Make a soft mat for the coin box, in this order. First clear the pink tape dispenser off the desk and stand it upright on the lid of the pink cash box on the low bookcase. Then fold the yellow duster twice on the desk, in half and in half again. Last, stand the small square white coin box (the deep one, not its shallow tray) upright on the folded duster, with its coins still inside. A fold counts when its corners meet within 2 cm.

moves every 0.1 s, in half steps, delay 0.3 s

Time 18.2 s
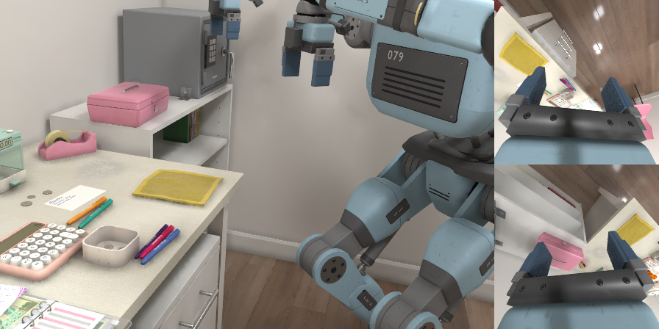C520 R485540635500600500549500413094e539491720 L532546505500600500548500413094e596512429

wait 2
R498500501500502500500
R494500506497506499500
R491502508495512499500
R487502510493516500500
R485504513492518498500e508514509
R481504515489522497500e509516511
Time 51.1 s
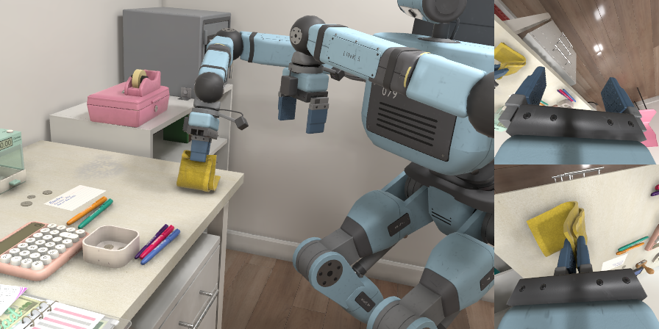C520 R477608545491591459480458412006e489550663 L532569505500600500548500413094e596536429

R505534520477500504500e519526545
R503528514481500504500e514516533
R503520510488500502500
R503510505494500501500
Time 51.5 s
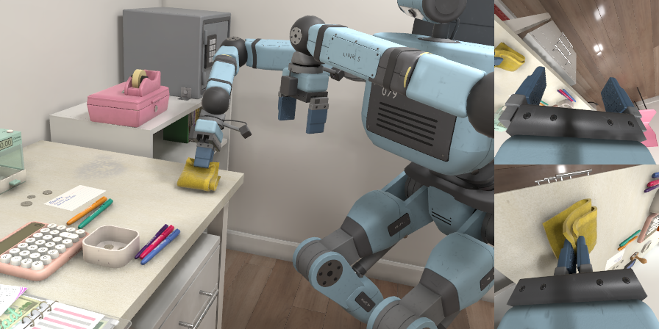C520 R479615551487580442482440422006e494557676 L532569505500600500548500413094e596536429

hold
R499500498
hold
hold
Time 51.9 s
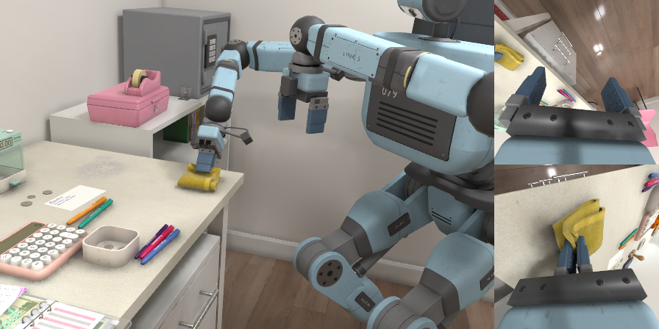C520 R479618553486577437483436425006e495559679 L532569505500600500548500413094e596536429

hold
hold
R499502498
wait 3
R499500498
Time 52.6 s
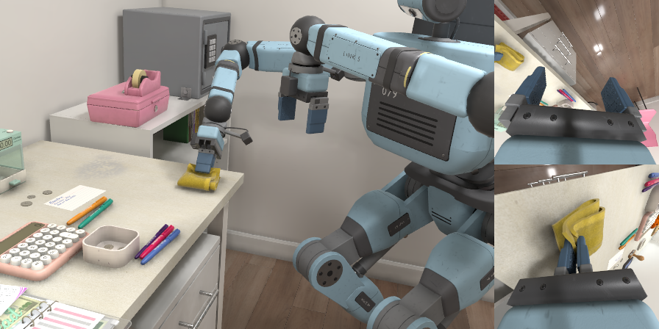C520 R479618552486577437483436425006e495559678 L532569505500600500548500413094e596536429

R498500497500500500518
hold
hold
hold
R501500502
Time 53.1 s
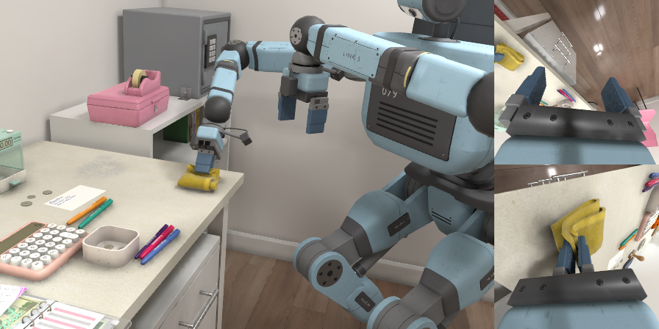C520 R479618552486577438483436425024e494559678 L532569505500600500548500413094e596536429

R502496508 L493502495502494499500
R504488519 L482506489502486496500
R506476527 L468512481505474493500
R506464531504500500500 L454516476507462492500
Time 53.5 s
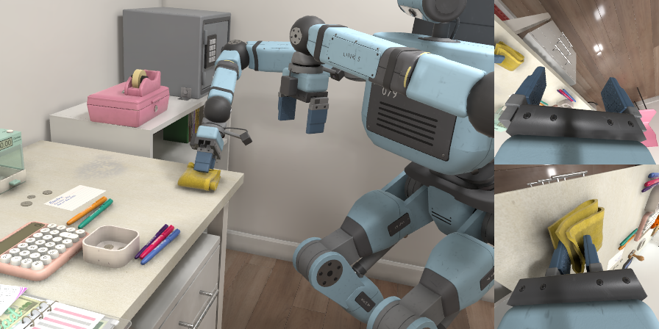C520 R479618553486577437483436425024e495559678 L532570505500600500550500413094e596536429

R506448527514500497500 L442520467510450490500
R506436522522500494500 L432522461512444489500
R511428531533500493500e498448497 L428524458513442490500e491512508
R518426547539500492500e501444502 L427524461516440491500e487520510
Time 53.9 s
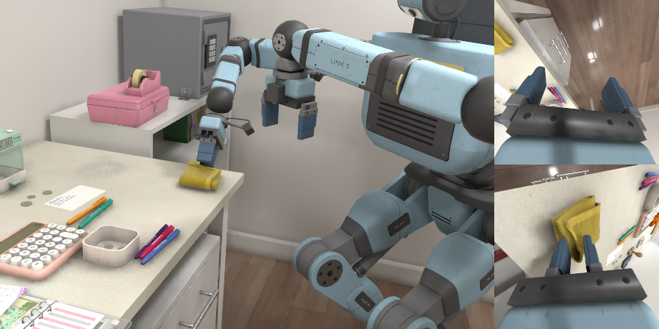C520 R480610559487580441482440422024e497555684 L522573500506600507572500431094e594539430

R526434566541500491500e510452513 L427520461515440494500e483528510
R530448580539500492500e516464523 L424522460516442496500e484522512
R534456587539500492500e519470529 L423524461518442499500
R534456587536500491500e520472528 L423522461516440500500
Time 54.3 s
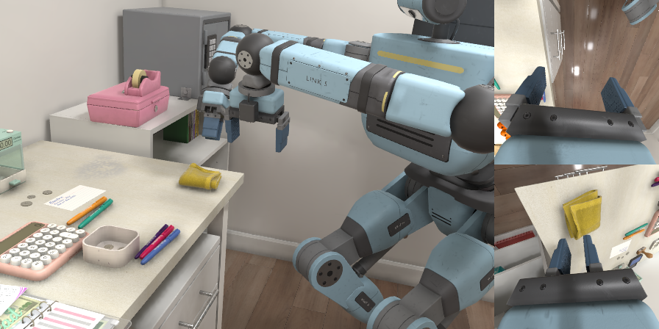C520 R484595569492593464479463409024e498544685 L506578491507597521595500469094e590544433

R528460574532500491500 L423522459517440502500
R523468561528500493500 L422522460516440504500
R515478542520500495500 L421524458517440506500
R510486526512500498500 L421522458517440509500
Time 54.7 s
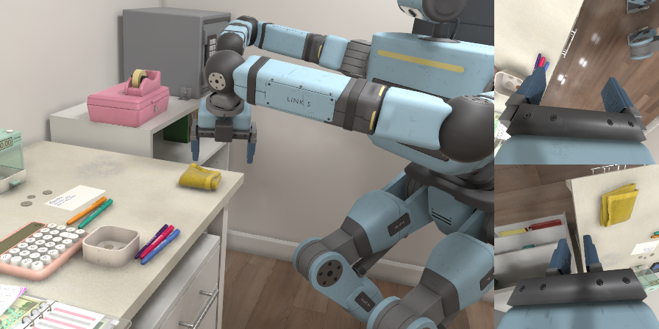C520 R491585587497599489478489403024e502539692 L489583482496594535599499514094e586549436

R505494513506500499500 L421520458515440510500e484514516
Re500498500 L420522456514440513500e484512516
L417520455512440514500
L419520454511440515500
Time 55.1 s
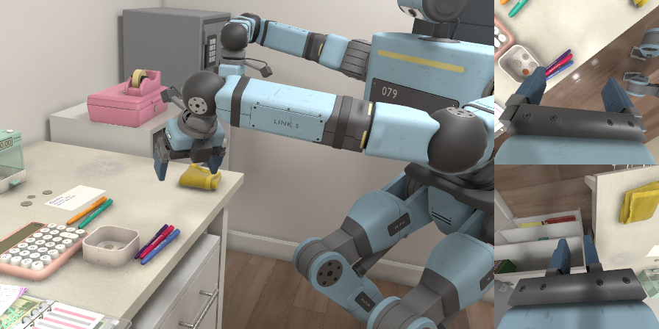C520 R493581593499600499478499402024e504538693 L472588472474588539583499556094e583554440

L420528453509440516500
L424534456507444517500
L441548465503456514500
L461558476501470511500
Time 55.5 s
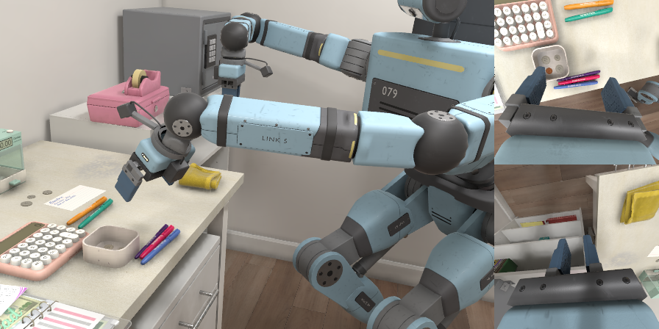C520 R493582593499600500478499402024e504537693 L454593462450581530550499587094e578558446

L480550489e492520518
L494534497499496503500
L499516498
hold
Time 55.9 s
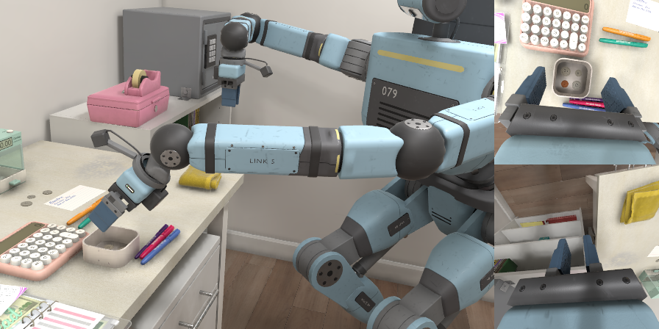C520 R493582593499600500478500402024e504537693 L445604457439577519529499596094e573563453

hold
hold
L500506500
L502514499
L502522499
